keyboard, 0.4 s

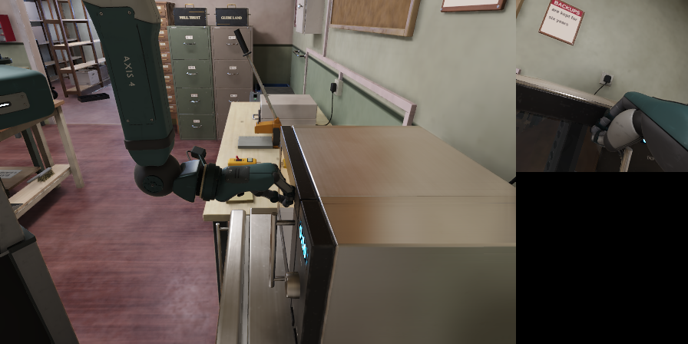R 56 304 486, 65 69 31, 76 -57 -32, 0, tips 15 39 124, 21 49 125, 4 44 123. Camera 1399, 0 46 89, 100 -1 0

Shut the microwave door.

> a30 r1 s5 i1 l3 z15 thumb 0 -14 2 index 0 16 1 middle -1 12 0
